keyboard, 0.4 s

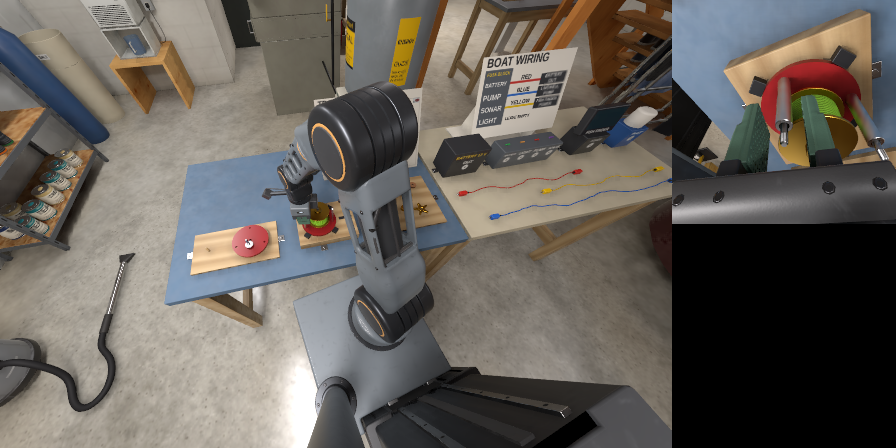R -103 605 409, 0 100 0, -5 0 100, 31. Base. Head -22 58. Camera 1536, 0 85 53, 100 0 0

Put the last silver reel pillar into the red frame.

> d4 r36 w3
